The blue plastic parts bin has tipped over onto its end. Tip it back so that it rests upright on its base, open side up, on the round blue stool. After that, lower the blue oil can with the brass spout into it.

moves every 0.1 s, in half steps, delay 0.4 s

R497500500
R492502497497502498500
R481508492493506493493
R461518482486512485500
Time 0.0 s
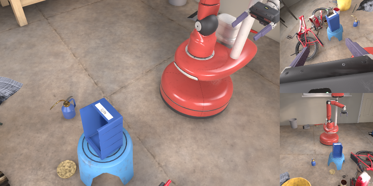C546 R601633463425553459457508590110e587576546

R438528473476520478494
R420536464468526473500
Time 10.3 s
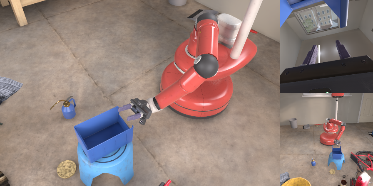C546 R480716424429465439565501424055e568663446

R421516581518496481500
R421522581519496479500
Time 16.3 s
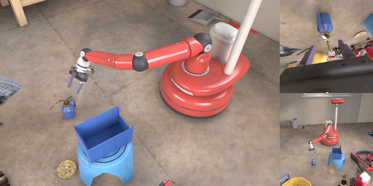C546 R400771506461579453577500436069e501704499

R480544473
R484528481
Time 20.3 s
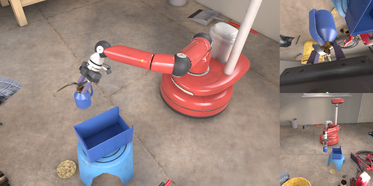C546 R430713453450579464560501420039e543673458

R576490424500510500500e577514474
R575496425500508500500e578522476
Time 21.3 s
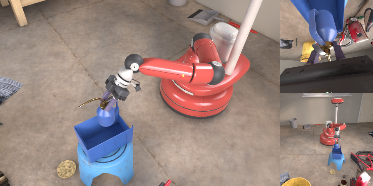C546 R462703420446579470549500413039e578674447

hold
hold
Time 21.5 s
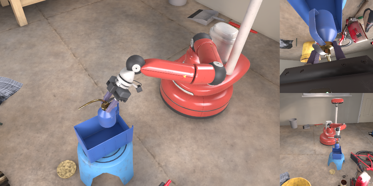C546 R463703419446579470548500413039e579674447

R500498503
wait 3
R499508502
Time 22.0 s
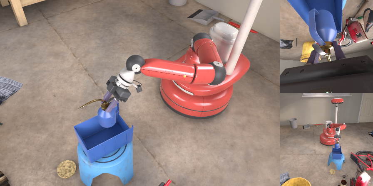C546 R463703419446579470549500413039e579674447

R499524502
R499550502
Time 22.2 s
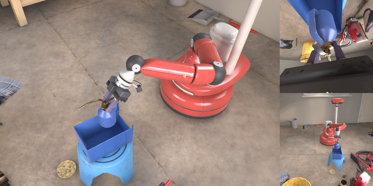C546 R463703419446579470549500413039e580674447

R499572502e504540491
R497588500e505554489
R497594500500502500500e502558490
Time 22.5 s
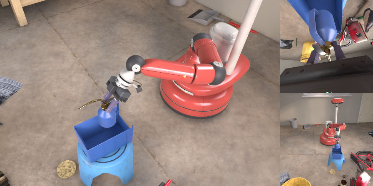C546 R463704419446579470549500413039e580675447

R500588500
R500576500
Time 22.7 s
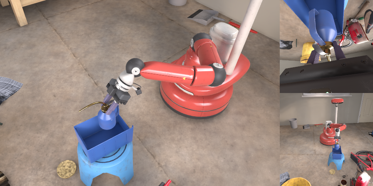C546 R463709419446579470549500413039e580677446

R500554500
R500538503
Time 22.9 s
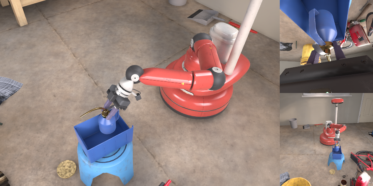C546 R462719419446579470548500413039e580682445

R500520503e498518499
R502510501e498514499
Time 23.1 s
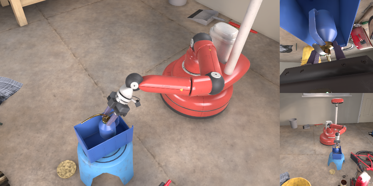C546 R462729419446579471548500412039e581688444

R500502500e498512499
Re500504500
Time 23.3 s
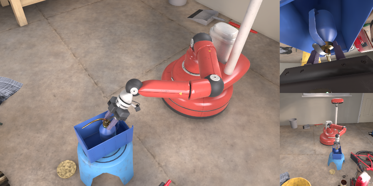C546 R462736419446579471548500412039e581691444

hold
hold
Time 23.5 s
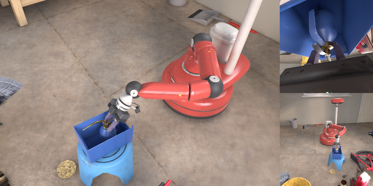C546 R462739419446579471548500412039e581692444

R500502500500500500526
hold
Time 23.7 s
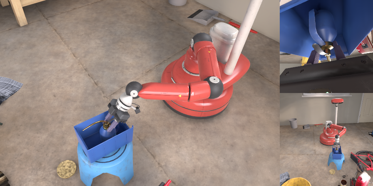C546 R462739419446579471548500412039e581693444

hold
hold
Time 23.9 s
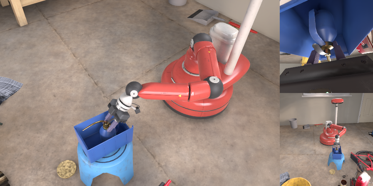C546 R462739419446579471548500412039e581693444

R500496503
R508484506
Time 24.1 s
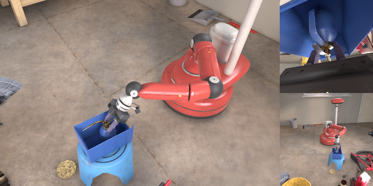C546 R462739419446579471548500412040e581693444

R516468509
R522444513e519474501
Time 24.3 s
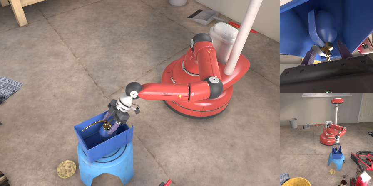C546 R462739419446579471548500412065e581693444

R523424516e522464503
R524402514e515450506
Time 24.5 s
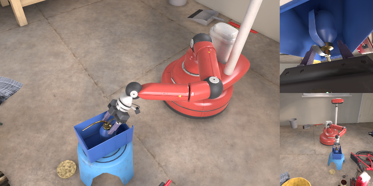C546 R462739419446579471548500412065e581693444

R519394511e513444509
R513394509e508448510
